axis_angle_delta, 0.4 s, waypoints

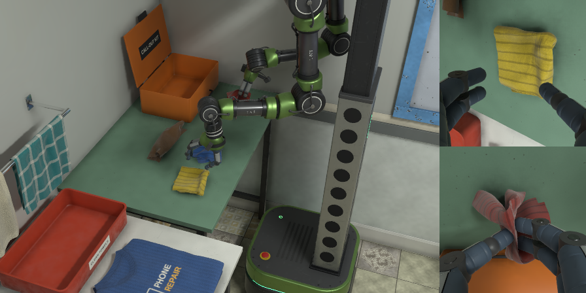R 366 -132 125, 29 -3 -96, -7 100 -5, 0, tips 0 -7 142, 12 9 144, -12 10 144. L 374 360 117, 46 0 -89, -89 -1 -46, 59, tips 0 38 145, 12 -37 147, -12 -38 147. Base. Camera -241 1843 1401, 27 -75 -60, -94 -35 1

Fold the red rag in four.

right position: 0.5 1.7 1.7; rotation: -0.30 -0.58 -0.76 2.3; thumb: 0.0 1.1 -0.6; index: 0.0 -1.0 -0.4; middle: 0.0 -1.2 -0.5
left position: 0.0 0.0 0.0; gripper: 5.9; thumb: 0.0 0.0 0.0; index: 0.0 0.0 0.0; middle: 0.0 -0.1 0.0
base: 0.0 0.0 0.0
